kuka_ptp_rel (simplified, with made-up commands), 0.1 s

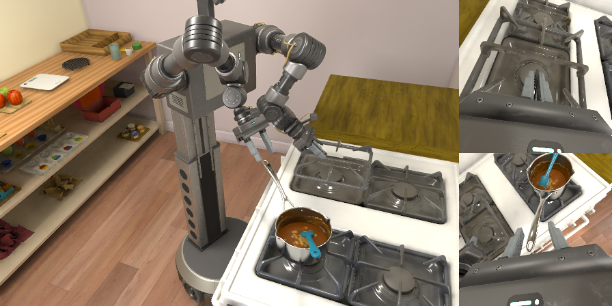R joints 129 9 -124 143 -70 -27 42, 477 -164 1256, 64 -2 -77, -4 -100 0, 50. L joints 106 -19 -139 115 -82 -28 72, 524 113 1121, 70 30 -64, 40 -92 0, 7. Torso joints 942. Base. Camera 1124 -897 1988, -60 54 -60, 70 72 -5

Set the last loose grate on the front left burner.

R: PTP_REL {A1 -0.19, A2 -0.03, A3 -0.19, A4 0.18, A5 -0.07, A6 -0.38, A7 0.24}
L: PTP_REL {A1 -0.33, A2 -0.31, A3 0.04, A4 -0.30, A5 -0.26, A6 0.07, A7 0.16}
L: GRIP(0.1)
SET_torso({t1 1.5})
